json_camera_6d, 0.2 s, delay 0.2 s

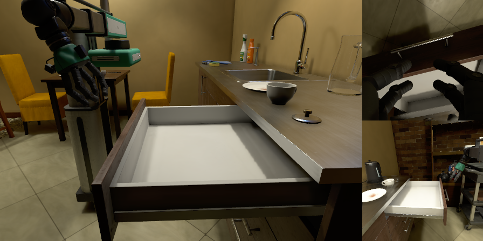R -250 -69 606, 43 84 33, 19 -44 88, 31, tips 18 -24 146, 18 24 146, -18 24 146, -18 -24 146. Camera 332, -1 -94 -35
{"arm": {"position": [-0.250, -0.069, 0.606], "rotation": [-0.882, 0.321, 0.346, 0.186, -0.437, 0.880], "gripper": 0.031, "thumb": [0.018, -0.024, 0.146], "index": [0.018, 0.024, 0.146], "middle": [-0.018, 0.024, 0.146], "ring": [-0.018, -0.024, 0.146]}}

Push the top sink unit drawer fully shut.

{"arm": {"position": [-0.258, -0.069, 0.608], "rotation": [-0.884, 0.316, 0.344, 0.186, -0.437, 0.880], "gripper": 0.031, "thumb": [0.018, -0.023, 0.146], "index": [0.018, 0.024, 0.146], "middle": [-0.018, 0.024, 0.147], "ring": [-0.018, -0.024, 0.147]}}
